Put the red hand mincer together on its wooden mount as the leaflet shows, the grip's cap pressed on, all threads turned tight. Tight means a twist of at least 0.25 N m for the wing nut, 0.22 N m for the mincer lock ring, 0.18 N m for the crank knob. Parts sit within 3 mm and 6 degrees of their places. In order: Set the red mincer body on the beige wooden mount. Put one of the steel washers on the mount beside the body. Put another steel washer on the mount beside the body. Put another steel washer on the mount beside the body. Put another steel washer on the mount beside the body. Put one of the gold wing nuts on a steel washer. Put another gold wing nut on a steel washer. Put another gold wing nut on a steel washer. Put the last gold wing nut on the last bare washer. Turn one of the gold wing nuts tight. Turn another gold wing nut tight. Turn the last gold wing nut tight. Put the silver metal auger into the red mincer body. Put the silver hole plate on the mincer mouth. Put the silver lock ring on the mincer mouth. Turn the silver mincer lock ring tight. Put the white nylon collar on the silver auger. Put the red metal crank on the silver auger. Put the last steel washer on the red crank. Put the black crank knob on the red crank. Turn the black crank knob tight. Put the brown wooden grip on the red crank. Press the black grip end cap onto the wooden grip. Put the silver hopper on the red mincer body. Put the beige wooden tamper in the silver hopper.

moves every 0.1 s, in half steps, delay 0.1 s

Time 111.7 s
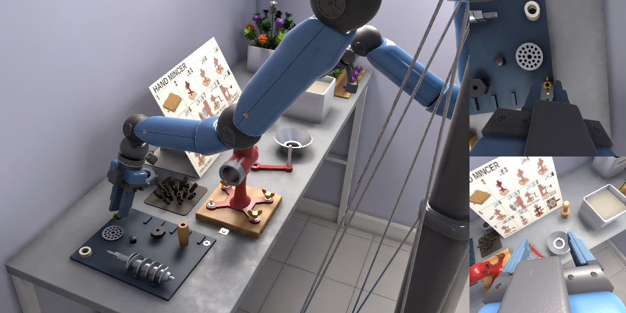C534 R549660582447568551570500572078e646650519 L426724507474592472427500568027e503640482

hold
hold
L502500500502500500473
hold
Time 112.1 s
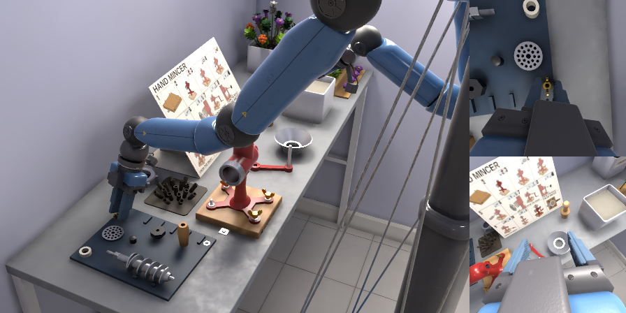C534 R549660582447568551570500572078e646650519 L426724507474593472427500568027e503640482

hold
hold
hold
hold
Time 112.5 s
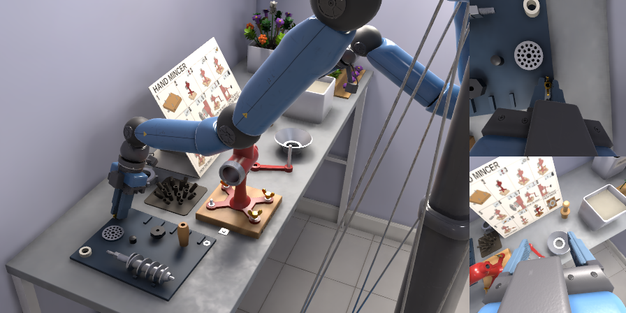C534 R549660582447568551570500572078e646650519 L426724507474593473427499568014e503640482

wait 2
L500488500
L500476500
L500456500
L500442498
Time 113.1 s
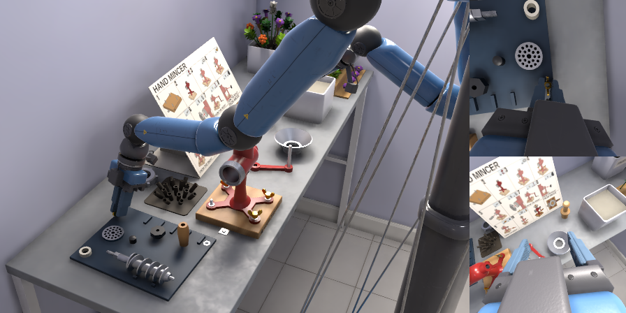C534 R549660582447568551570500572078e646650519 L426721507474593473427499568014e505642480

L502440498
L500446500
L500462500
L500478500
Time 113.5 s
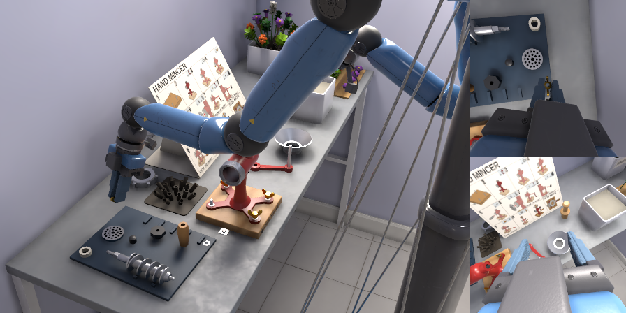C534 R549660582447568551570500572078e646650519 L426708507474593473427499568014e508643479

L500490500
hold
hold
B500500501
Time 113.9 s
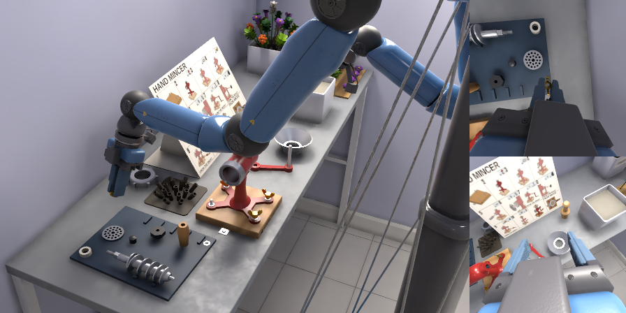C534 R549660582447568551570500572078e646650519 L426706507474593473427499568014e508643479

B500503509
B499508525
B497513542
L495502493500500498500 B496516554
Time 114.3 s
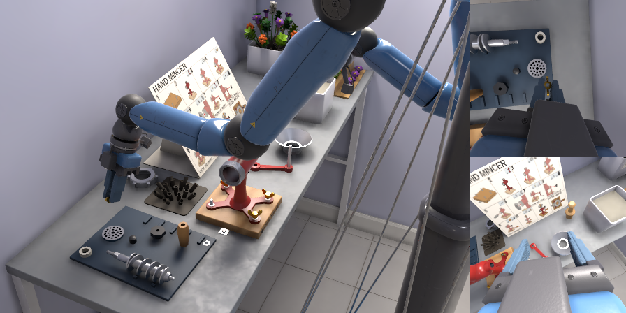C534 R541660576443568547564501577078e642650519 L423706493476592471422499563014e506643470

B496519562
B496520565
B496519562
L504498503 B497516554
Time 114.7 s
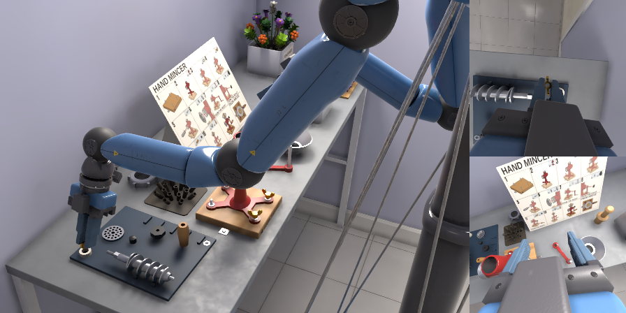C534 R520660557437568537550500586078e632650520 L419707455482593467412500548014e505643451

B498512542
B499507527
hold
hold
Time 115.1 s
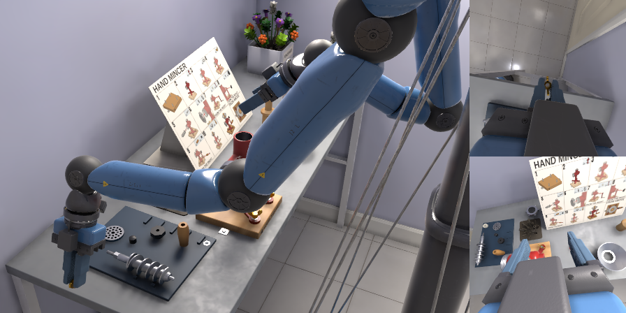C534 R509659544433568530540500591078e622650520 L420706431485593466408500538014e506643434

hold
hold
hold
hold
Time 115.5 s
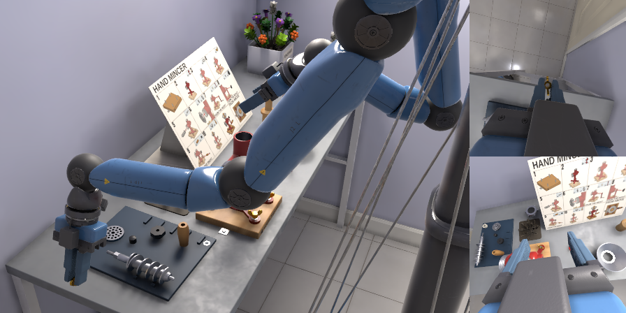C534 R510660546433568530541501591078e623650520 L420706433485593465408500539014e506643435

L499488504500506498500
L501472516501516494500
L506456536502530486500
L510446550503544482500
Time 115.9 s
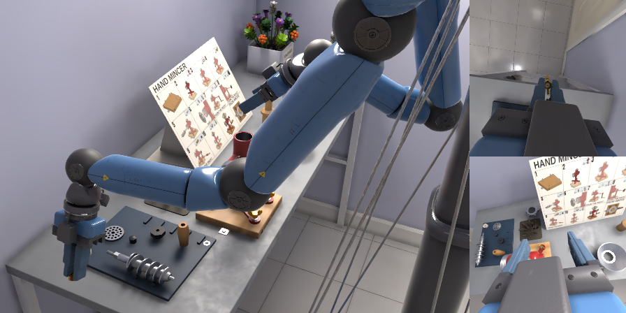C534 R509660545433568530541500591078e623650520 L420702435486593467412503547014e507643435

L514446559503552480500
L520456560504556478500
L523466559506560479500
L525474559507560481500
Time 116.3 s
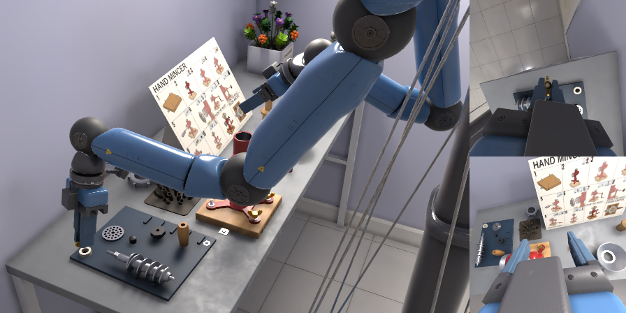C534 R510660545433568530541500591078e623650520 L424691448488596475439513578014e507643438

L527478557507560483500
L529482558505560483500
L529484556507560485500
L530486554507560485500
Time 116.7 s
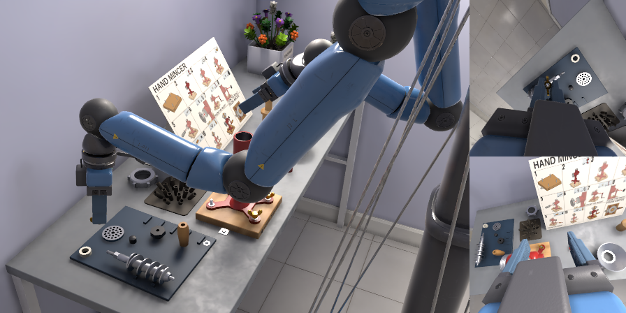C534 R509660545433568530541500591078e623650520 L430687461492598485483514598014e508643440

L532490552506560487500
L532490552508562487500
L534494550508562487500
L535494548508562489500
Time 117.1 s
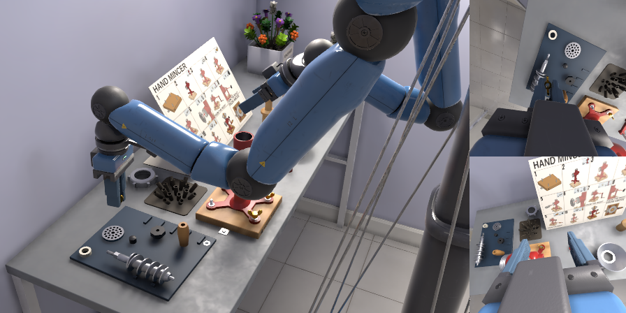C534 R510660545433568530541500591078e623650520 L437684472497600493530508595014e510643443

L536496549510562491500
L537498547510560491500
L539500545510560491500
L539502543510562491500
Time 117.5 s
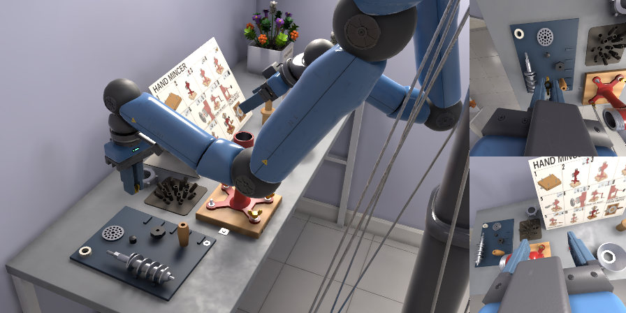C534 R510660545433568530541500591078e623650520 L446684484503600501575497567014e512644445

L539502543512562492500
L540504541512562492500
L540506541513560494500
L542508539513560494500
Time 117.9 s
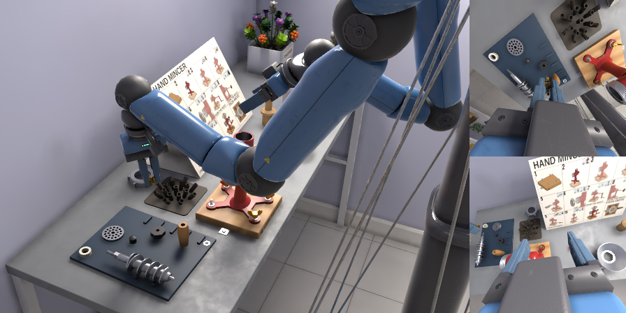C534 R509660545433568530541500591078e623650520 L454685492509599506595489530014e514644447

L544510538513562494500
L544512538515562494500
L544514538517560497500
L545516534517560497500
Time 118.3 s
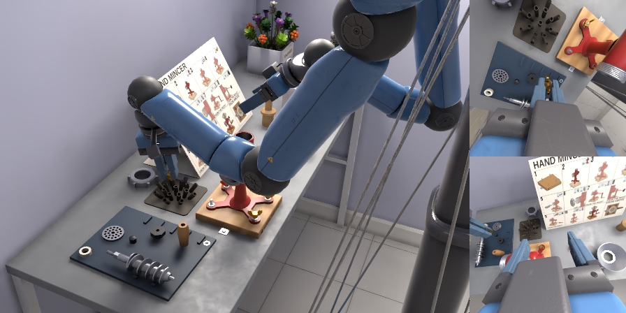C534 R510660545433568530541500591078e623650520 L464687501517598510597485482014e516645448

L547522532517560497500
L547526532519560495500
L550532531521560495500
L550538529521558497500
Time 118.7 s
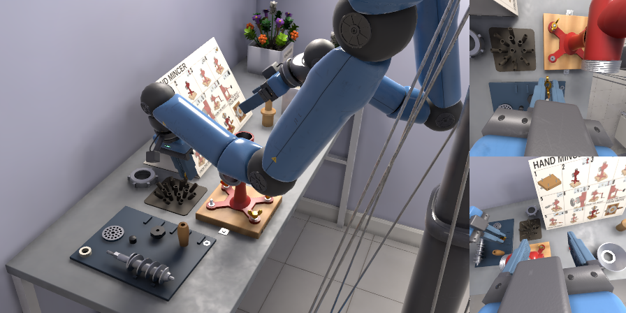C534 R510660545433568530541500591078e623650520 L474693509526596514578488438014e519646449

L551548525520554499500
L547556520520548499500
L533558512514532498500
L517550505506516499500
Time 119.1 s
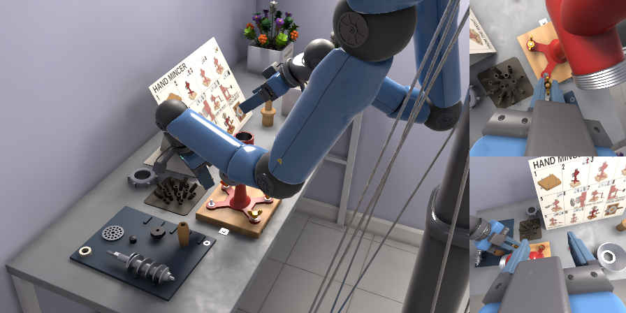C534 R510660545433568530541500591078e623650520 L486706514534593517546499411014e524647449

L506534501502506500500
L500518500
L498506500
hold
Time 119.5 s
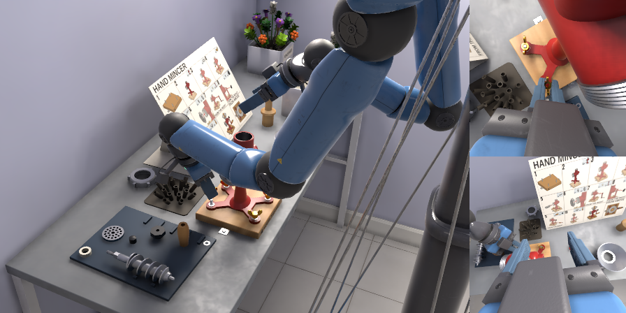C534 R509660545433568530541500591078e623650520 L486711514534593516544500410014e523647449

hold
hold
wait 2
L500506502
L499510504500502502500
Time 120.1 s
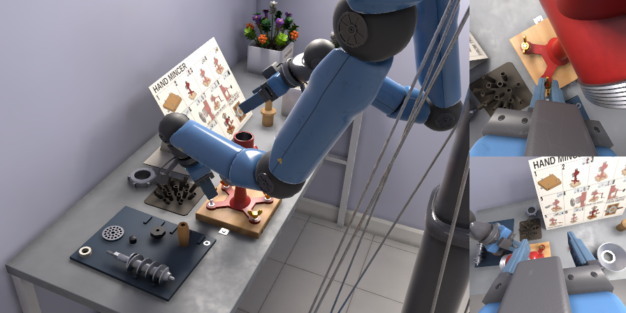C534 R510660545433568530541500591078e623650520 L486711514534593516544500410014e523647449

L499512504
L502512502
L504510501
L504506503
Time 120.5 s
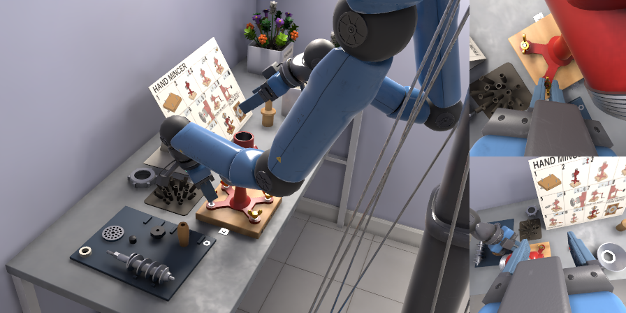C534 R510660545433568530541500591078e623650520 L486714515533593516543500410014e523647450

L502506500
L500508500
L500512498
L500518498
